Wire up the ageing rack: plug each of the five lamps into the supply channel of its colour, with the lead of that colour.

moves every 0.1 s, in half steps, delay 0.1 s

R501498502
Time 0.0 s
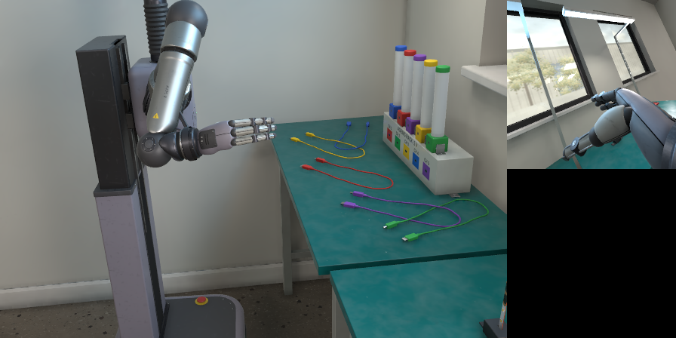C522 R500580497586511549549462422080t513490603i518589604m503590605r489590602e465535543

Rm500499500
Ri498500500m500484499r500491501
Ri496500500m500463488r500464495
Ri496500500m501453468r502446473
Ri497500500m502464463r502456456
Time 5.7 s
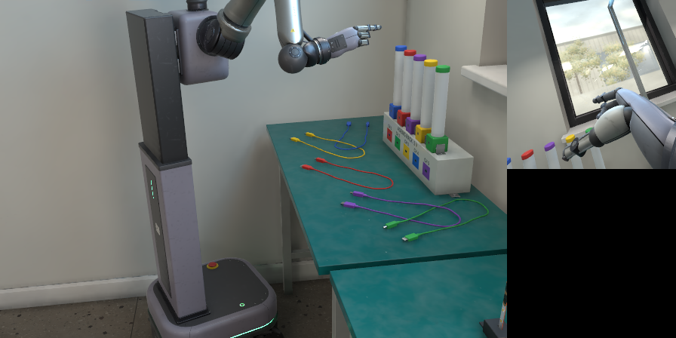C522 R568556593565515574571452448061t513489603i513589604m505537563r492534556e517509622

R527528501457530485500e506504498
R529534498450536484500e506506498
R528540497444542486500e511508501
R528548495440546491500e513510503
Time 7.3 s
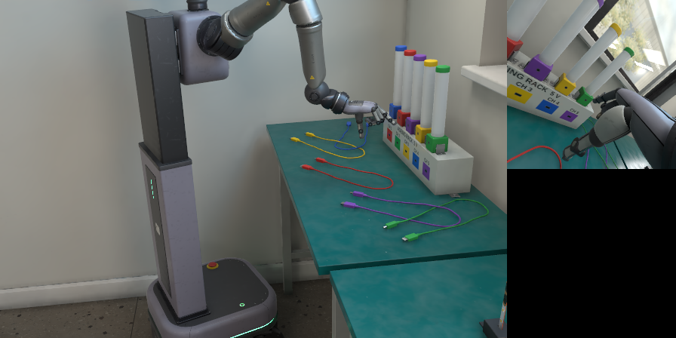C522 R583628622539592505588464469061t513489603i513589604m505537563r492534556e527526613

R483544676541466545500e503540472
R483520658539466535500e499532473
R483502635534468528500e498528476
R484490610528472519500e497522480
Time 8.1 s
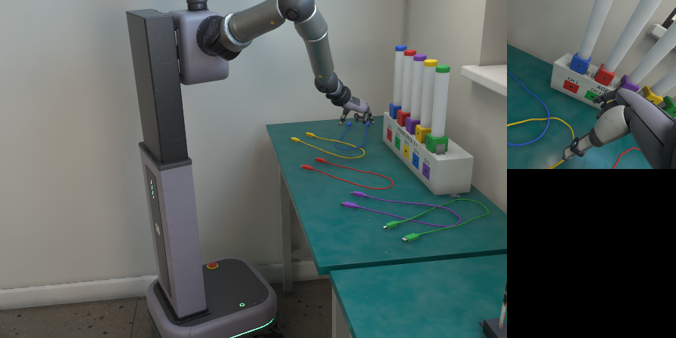C522 R577633662504591541600500492061t513489603i513589604m505537563r492534556e528535607

hold
hold
hold
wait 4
R485504492502508499500t500505501i500495501
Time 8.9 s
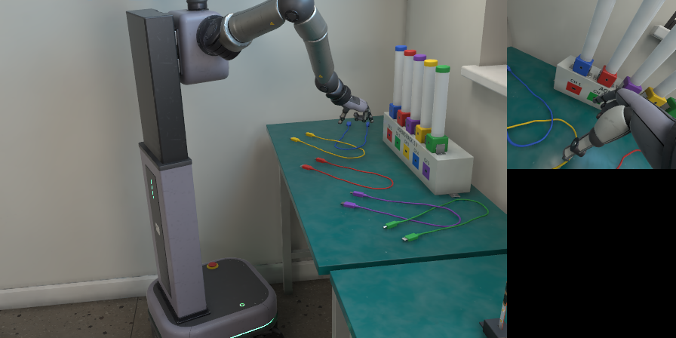C522 R577633662504591542600500492061t513489603i513589604m505537563r492534556e527535606

R467510478504514499500t500510499i500489497
R443522457506520500500t500511495i500487492
R422532442510518499500t500513489i500487487e454528444
R413536439512498499500t500512488i500489490e452518451
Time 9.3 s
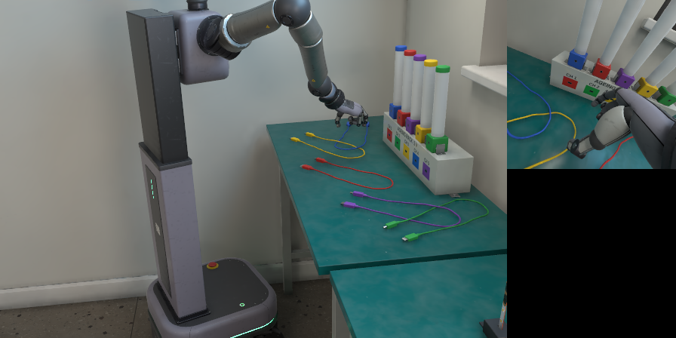C522 R570636656508589545599500483039t513503599i513573597m505537563r492534556e522538600

R413536439512472499500t500512491i500490494e452508459
R424532448510454499500t501511495i501490498e453506463
R439528457506446500500t501509498i501495499e466506474
R451524465504444501500t500504499i500496500e484504488
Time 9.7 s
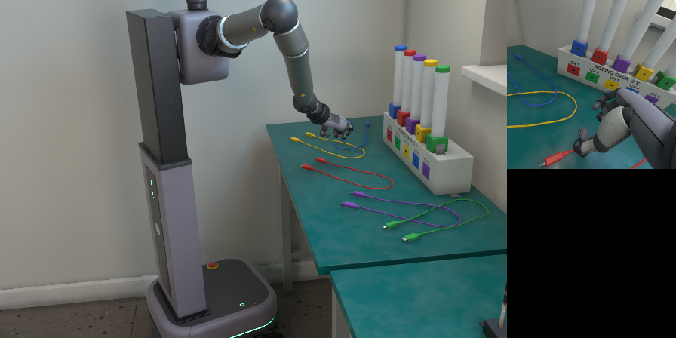C522 R557641647500586552600499503020t514516590i514561591m505537563r492534556e515540593

R459522470502440501500t500501500e510496508
R463520471503438503500e537492529
R464518474503432503500t500501500e558492546
R461516477503428505500t500503499i501495498m500500499r500500499
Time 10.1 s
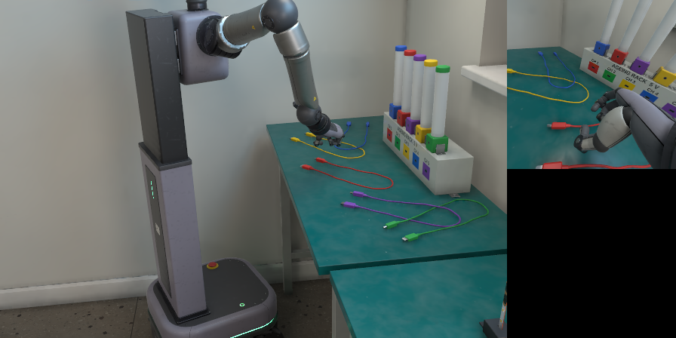C522 R550645641481585549593499537018t514518590i514560591m505537563r492534556e519539597

R458524482503426505500t500501500i500501500m501500500r500500499
R457534485503428505500i500501500m501500500r499500500
R461544492503444503500m500500501r500500501
R469546500501466502500m499500500
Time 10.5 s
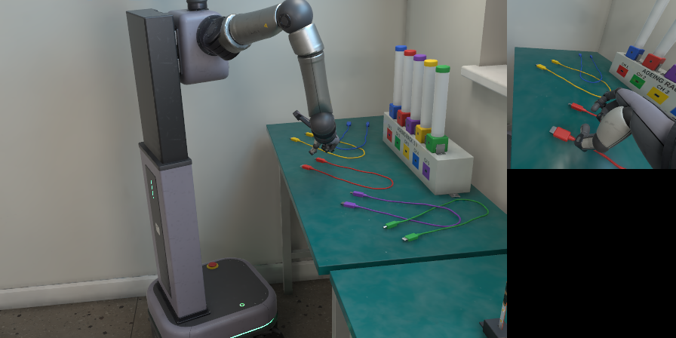C522 R544649638462583540573500569016t514519590i514559591m506537562r491534555e526542602

R481536505
hold
R495506503500498500500
hold
